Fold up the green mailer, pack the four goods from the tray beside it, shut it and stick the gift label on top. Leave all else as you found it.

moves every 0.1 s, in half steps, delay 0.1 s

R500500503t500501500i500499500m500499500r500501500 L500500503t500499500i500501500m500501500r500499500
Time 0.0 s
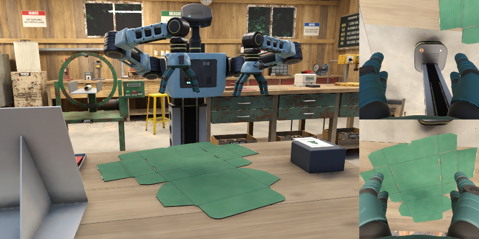C511 R501523506500600500598500522112t519434631i519566631m481566631r481434631e435480544 L579531547500600500403500478112t519566631i519434631m481434631r481566631e639488593

R508516485498498496500t500512500i500488500m500488500r500512500 Lt500488500i500512500m500512500r500488500
R520542459498496487500
R527564433496494483500t500511500i500489500m500489500r500511500 L504514480497496503500t500489500i500511500m500511500r500489500
R532578419495492482500t500511499i500490499m500490499r500510499 L514540445492492506500t500489500i500511500m500511500r500489500
R532582410491490484500t500511500i500489500m500489500r500510500 L525564415485486508500t500489500i500511500m500511500r500489500
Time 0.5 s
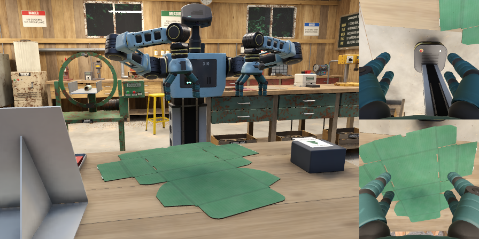C511 R504530499506600500597494524090t519447631i519553632m481553632r481447632e437482542 L579532546499600500403499477091t519553631i519446631m481446631r481554631e639489593

R533582409488488484500t500511500i500489500m500489500r500511500 L535576400481482507500t500489500i500511500m500511500r500489500
R531580407486486485500t500510500i500489500m500489500r500511500 L539578396478480504500t500489500i500510500m500510500r500489500
R532580410486486485500t500504500i500496500m500496500r500509500 L544578397476478503500t500496500i500509500m500509500r500491500
R530582409484484485500t500504500i500496500m500496500r500504500 L546578397475478501500t500496500i500504500m500504500r500496500
R532582410484484485500 L551578398473478503500t500500499i500500499m500500499r500500499e492532482
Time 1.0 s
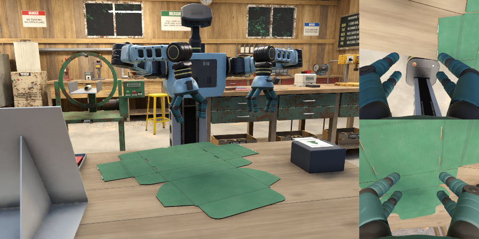C511 R511546480517598494593486533063t519461631i519541631m481541631r481461631e445491537 L586548525496599487407492465062t519539631i519461632m481461632r481539632e638496590

R532582410482482487500t500508499i500489499m500489499r500509499 L552578399473478503500t500493499i500508499m500508499r500492499e492528485
R533582412482482487500t500501500i500497500m500497500r500502500 L555576402473478500500t500499500i500501500m500501500r500499500
R526568429484486491500t500506499i500490499m500490499r500511499 L546560421477482501500t500493499i500510499m500510499r500490499
R514542457t500497500i500502500m500502500r500498500 L530536452484490499500t500502500i500499500m500499500r500501500
hold
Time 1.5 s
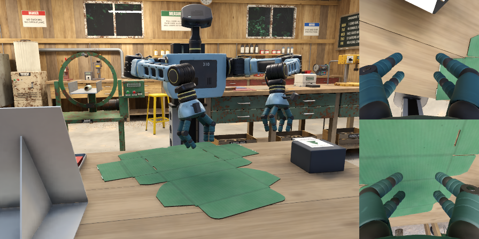C511 R517562463526596487587482546049t519467631i519532631m481532631r481468631e457502533 L596563505497596472413484454051t519533631i519467631m481467631r481533631e636502587

L503502497
hold
R500500503499500499500
hold
hold
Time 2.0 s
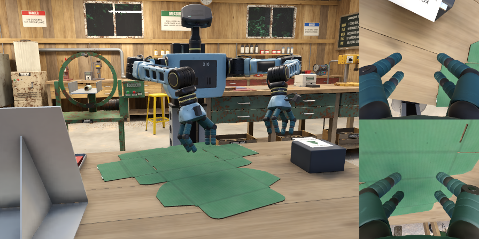C511 R518564461527595485587483547056t519464631i519536631m481536631r481464631e459504532 L597564504498595469413483454057t519536631i519464631m481464631r481536631e636503587

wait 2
R499496504 L497496503
R499496504
hold
L499498504
hold
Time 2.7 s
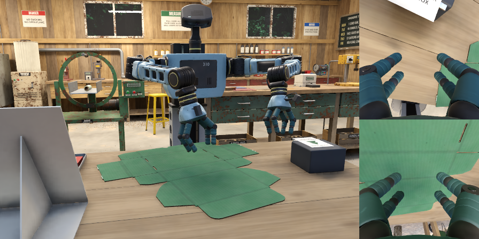C511 R518563461527595485587483547056t519464631i519536631m481536631r481464631e459504532 L596563504498595469413483454057t519536631i519464631m481464631r481536631e636503587

hold
hold
B500499500
B503491498
R497498503 B508477494
B513463491
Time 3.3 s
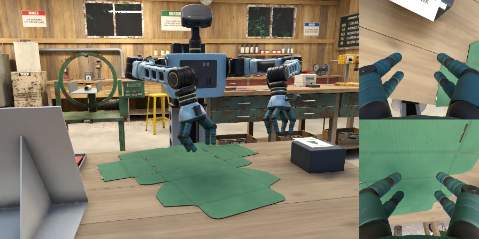C511 R517563461527595485587483546056t519464631i519536631m481536631r481464631e458504532 L596563503497595469413482454057t519536631i519464631m481464631r481536631e635503586

B517452488
B519446486
B518446486
B516452488
B513462491
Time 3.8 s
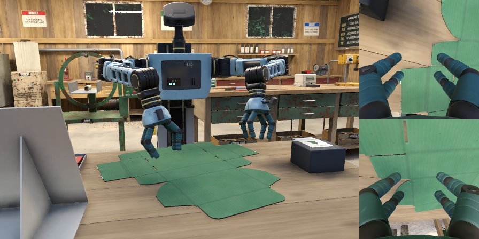C511 R487564447526595484589482543056t519464631i519536631m481536631r481464631e431504521 L567563486496595469411483457057t519536631i519464631m481464631r481536631e611503568

B509475494
hold
hold
hold
hold
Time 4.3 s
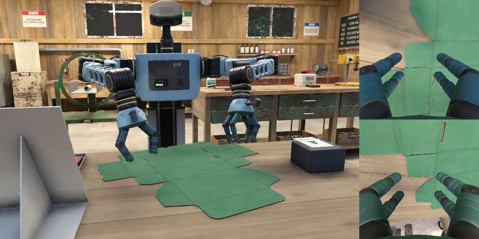C511 R473563442526595483590483541056t519463631i519536631m481536631r481464631e419504517 L554563479496595469410483459057t519536631i519464631m481464631r481536631e600503560

hold
hold
hold
L500498503
hold
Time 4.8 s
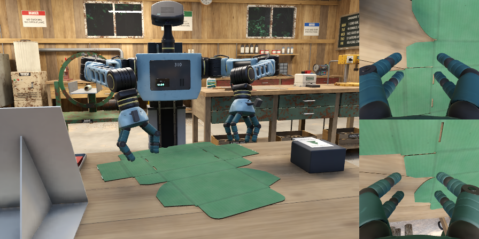C511 R474564442526595483590483541056t519463631i519536631m481536631r481464631e419504517 L555563479496595469410483459057t519536631i519464631m481464631r481536631e600503560

hold
hold
L499500501
R500510503e506514500 L500510503e499512499
R500524503e506528500 L500526503e497528497
R499538504e506542500 L500538503e498542496
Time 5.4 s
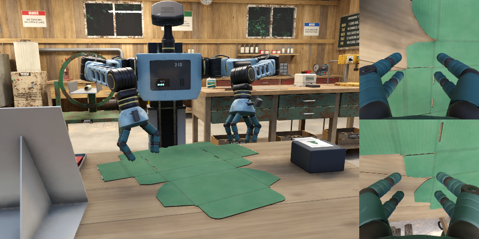C511 R474564442526595483590483541056t519463631i519536631m481536631r481464631e419504517 L555564479496595469410483459057t519536631i519464631m481464631r481536631e600503560

R499538501e504542501 L499538501e497542495
Re506530500 L499524501e497528497
hold
hold
hold
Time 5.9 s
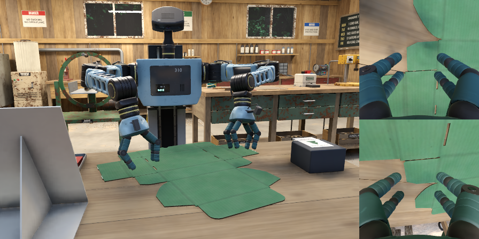C511 R474570442526595483590483541056t519463631i519536631m481536631r481464631e419510517 L555570479496595469410483459057t519536631i519464631m481464631r481536631e600509560

hold
hold
R499524501 L499524499
R499546501 L499546499
R499554501 L497552500
R499542504 L496542502
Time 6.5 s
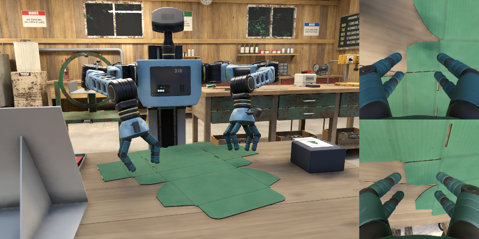C511 R474573442526595483590483541056t519463631i519536631m481536631r481464631e420512517 L555573479496595469410483459057t519536631i519464631m481464631r481536631e600510559

R502524513 L490524505
R503510521 L485510508
R503502527500502500500 L485502511500502500500
R498502530500504500500 L491502510500504500500
R491502537500510500500 L496502504500510500500
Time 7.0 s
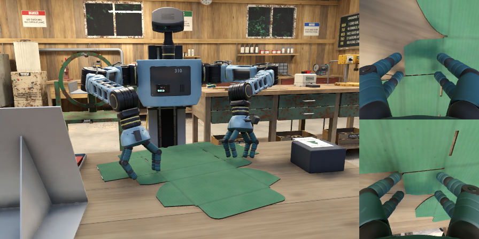C511 R474578444526595483590483541056t518463631i519536631m481536631r481464631e418514517 L553578480496595469410483459057t519536631i519464631m481464631r481536631e599512559

R482502548501516499500 L499502499499516501500
R471502560501524499500 L497502489499524501500m500499501
R466502566501530499500t501500501 L493502481499530501500
R464502567501532499500 L491502474500532500500
R467498567501528499500 L487498475501530501500
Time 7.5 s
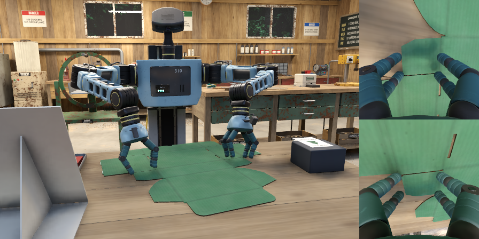C511 R471578453523595479594484530056t518464631i519536631m481536631r481464631e407511520 L553578479492595470406483470057t519536631i519464631m481464631r481536631e599513558

R472470561497510503500 L474476485507522498500
R479438556493488507500 L455450500514514494500
R485422559489470512500t500499500 L432442517519508490500
R487428566488460513500 L414452531523504489500
R490446574488458516500 L402476538526502489500
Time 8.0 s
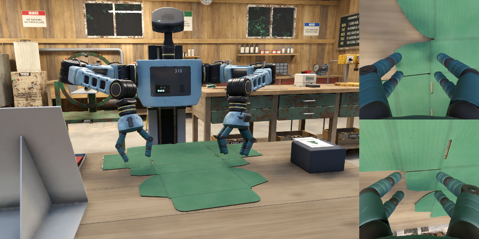C511 R466571465520595475595487527056t519464632i519536631m481536631r481464631e395506526 L546573477491597478402487483057t519536631i519464631m481463631r481536631e593511553

R495460575487456518500e470472524 L398496540526502489500
R499470577487456518500e476476521 L403522537526502489500
R502476579487456518500 L416538535524502492500
R506482580487456518500 L443536525517502493500
R509484580488456519500
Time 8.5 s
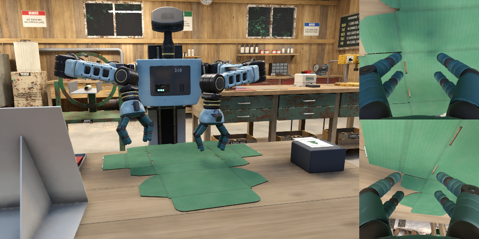C511 R464563480517594472584502555056t519463632i519536631m481536631r481464631e388501531 L527573484499600496401498484057t519536631i519464631m481463632r481536631e579509543

R513490581488456519500
R516492578488456519500 L499500504
R519498578488456519500
R523502577490456520500
R526506576490456520500
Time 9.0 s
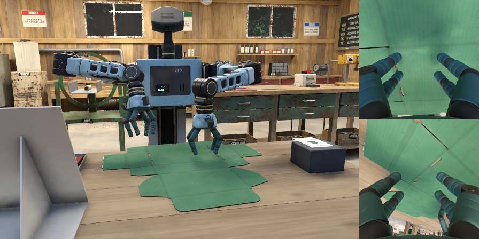C511 R467561495514594468562517577056t519463632i519536631m481536631r481464631e386499534 L523575486500600500401500484057t519536631i519464631m481463632r481536631e576510541

R530508575490458520500e531482480
R533510575490458520500e541480475 L501500501
R536512574491458519500e549482472
R540518573493456520500e562484467
R544522571491456522500
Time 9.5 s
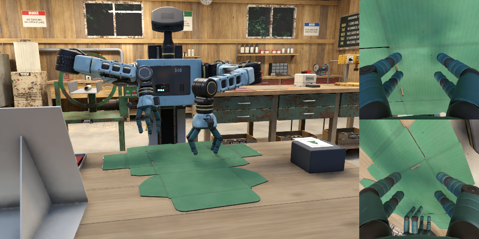C511 R473562510510593464533531589056t519463632i519536631m481536631r481464631e393496529 L523575486500600500401500484057t519536631i519464631m481463632r481536631e576510541

R546528568491458522500
R552534565491458522500
R557546559491458522500
R557554551493460520500
R543544536494470513500
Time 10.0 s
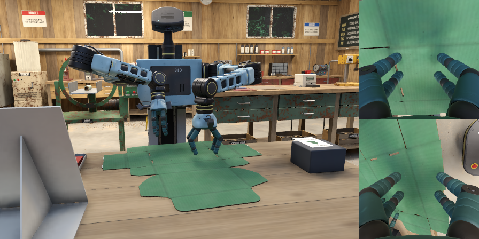C511 R483569524507592461500539592056t519463632i519536631m481536631r481464631e411494521 L523575486500600500401500484057t519536631i519464631m481463632r481536631e576510541

hold
R508508509499494501500
hold
hold
hold
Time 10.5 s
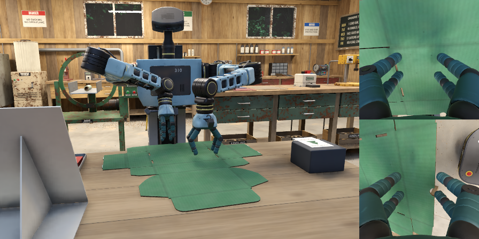C511 R488574528506591459485541590056t519463632i519536631m481536631r481464631e422496518 L523575486500600500401500484057t519536631i519464631m481463632r481536631e576510541

hold
hold
R500500500 L501500501
hold
hold
R500500500
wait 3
R486524506489494498500 L496506510500496500500
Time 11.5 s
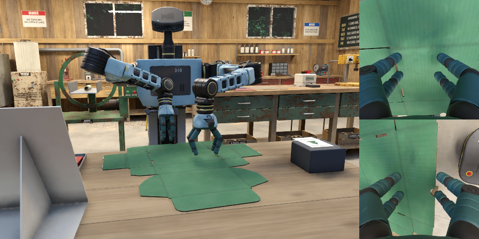C511 R488574527506591460485541590056t519463632i519536631m481536631r481464631e422496518 L523576486500600500401500484057t519536631i519464631m481463632r481536631e576510541

R475546507479488497500 L493516517500492500500
R477552490471488493500e510520495 L490522523500488500500
R488534468471490493500e505510497 L489526525501488501500
R499496462483494495500e493488505 L491526519
R504460469497498500500 L495526512
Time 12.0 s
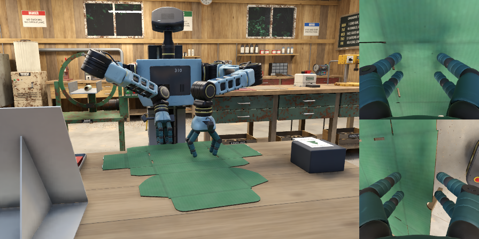C511 R485581526511585448482553583057t519463632i519536631m481536631r481464631e423499517 L522579489500600500402500479057t519536631i519464631m481463632r481536631e577512541

R504436471514500505500 L498518506
R507428468526500507500 Lm500501500
R512430457532500507500
R517436448532500507500i500496500m500496500
R520444438526500504500i500495500m500495500 Lt500500501r500501501
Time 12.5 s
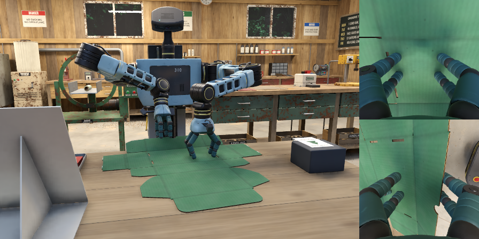C511 R486572519510589455480546587060t519463632i519540631m481540631r481464631e415492520 L521580490500600500403500477057t519536631i519463631m481463631r481536631e576512541

R521456431519500503500m500494500
R521470425514500502500i500494500 Li500500501
R521486422514500502500m500493500 L502514504500500500500m500502501r500502501
R521502422517500502500i500493500e521510492
R520516424519500503500i500493499m500493499e526516489
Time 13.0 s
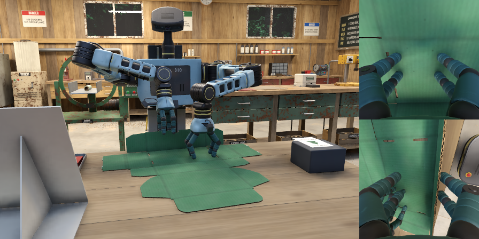C511 R489564506507595469478532592059t519463632i519539631m481539631r481464631e412491522 L521580490500600500403500477057t519536631i519464631m481463631r481536631e577512541

R517522435516500503500m500493499e528522487 L500516503m500502500
R513526450511500502500e523522489
R509518468507500501500e515516492
R503508487m500494500
R497488519494500498500 Li500499500r500501500
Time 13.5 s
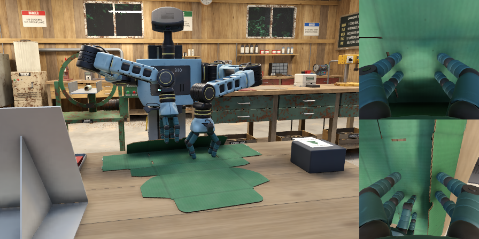C511 R492568494505598480477521595056t519463632i519536631m481537631r481464631e417495519 L521580490500600500403500477057t519537631i519464631m481463631r481536631e577512542

R489472546486500495500i500496500
R484468569478502494500 Lt499500500
R480472576477498493500i500498500 Li500498501r500502500
R471470554484486491500i500499500
R459466522494472489500i500501501m500499500 Lm500502501
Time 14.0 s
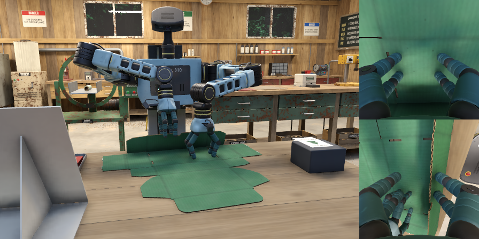C511 R490564502507595471478530593053t519463632i519533631m481533631r481464631e413491521 L521580490500600500403500477057t518537631i519464631m481463631r481536631e577512542

R449462500501460487500i500502501
R444464493503454487500i500502500m500502500 Lt500499499
R445468496502452486500m500503500
R445472502502452486500i500501500m500504500
R445478507501454484500 Li500498500
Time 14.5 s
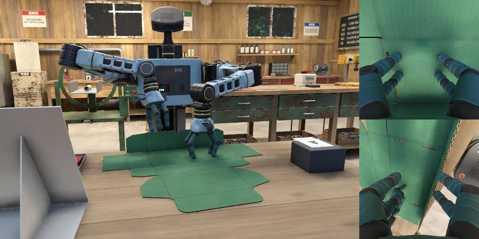C511 R481557504523593472459535584056t519463632i519536631m481534631r481464631e394492530 L521580490501600500403500477056t518536631i519464631m481463631r481536631e576512541

R444482512501454484500i500501500 Lt500501500
R444488517501454484500
R446492522499454483500 Lt500500501
R448498526496454483500 Lr500502501
R449502527495454482500
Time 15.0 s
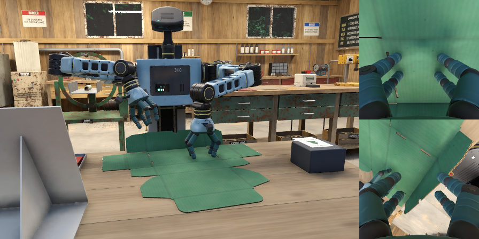C511 R470553507541590483438541567057t519463632i519537631m481536631r481464631e376501544 L521580490501600500403501477057t518537631i519464631m481463631r481536631e576512541

R451508531493456481500 Li500498500m500503500
R454512534493456481500
R457516537492456479500 Lt501500500
R458518538489456479500
R463522539487458478500
